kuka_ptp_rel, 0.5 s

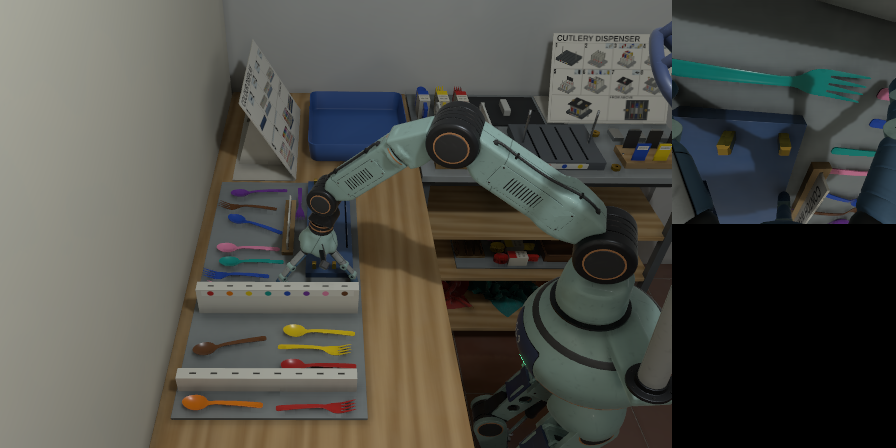R joints 19 49 82 3 36 -2, 575 -206 864, 13 -5 -99, 93 -34 14, 142, tips 0 -110 127, 96 55 129, -95 55 129. Torso joints 303. Base. Camera 535 915 1973, -1 -76 -65, -100 0 2

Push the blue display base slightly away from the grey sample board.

PTP_REL {A1 -0.30, A2 -1.58, A3 -2.47, A4 -0.62, A5 4.05, A6 0.95}
SET_middle({middle_x -0.7, middle_y 0.9, middle_z -0.7})
